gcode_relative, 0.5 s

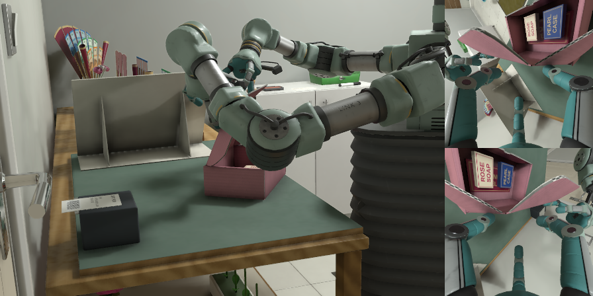R 544 -17 234, 7 75 -66, 32 61 73, 76, tips 0 -53 146, 37 21 147, -37 21 147. L 545 144 233, 6 -75 -66, -31 61 -73, 75, tips 0 53 146, 36 -21 147, -36 -21 147. Base. Camera 90 1405 439, 32 -92 -23, -95 -32 -4

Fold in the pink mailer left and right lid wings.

T1 G91 G1 X-13.5 Y2.7 Z-17.0 A-14.3 B-2.7 C2.6 S49.6
T1 M100 (thumb) 0.0 15.7 -0.6
T1 M100 (index) -11.2 -6.4 -2.5
T1 M100 (middle) 10.1 -5.7 -2.4
T2 G91 G1 X-12.4 Y-2.1 Z-17.0 A14.2 B-2.9 C-2.2 S51.8
T2 M100 (thumb) 0.0 -14.2 -1.1
T2 M100 (index) -9.8 5.5 -2.2
T2 M100 (middle) 9.9 5.9 -2.4
